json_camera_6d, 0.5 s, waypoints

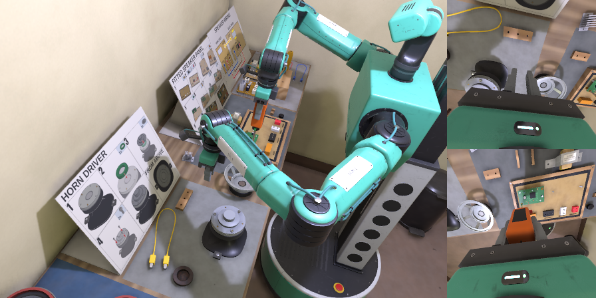R 131 -134 1272, -13 73 67, 30 -61 73, 42. L -46 80 1111, -13 73 67, 31 -61 73, 21. Base. Camera 950, 12 -73 -67
{"right": {"position": [0.131, -0.134, 1.272], "rotation": [-0.944, -0.299, 0.141, 0.303, -0.612, 0.731], "gripper": 0.042}, "left": {"position": [-0.046, 0.080, 1.111], "rotation": [-0.942, -0.301, 0.149, 0.311, -0.613, 0.727], "gripper": 0.021}, "base": [0.000, 0.000, 0.000]}

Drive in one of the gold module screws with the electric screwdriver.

{"right": {"position": [0.130, -0.130, 1.276], "rotation": [-0.944, -0.297, 0.142, 0.303, -0.611, 0.731], "gripper": 0.032}, "left": {"position": [-0.046, 0.080, 1.111], "rotation": [-0.942, -0.301, 0.149, 0.311, -0.613, 0.726], "gripper": 0.021}, "base": [0.000, 0.000, 0.000]}
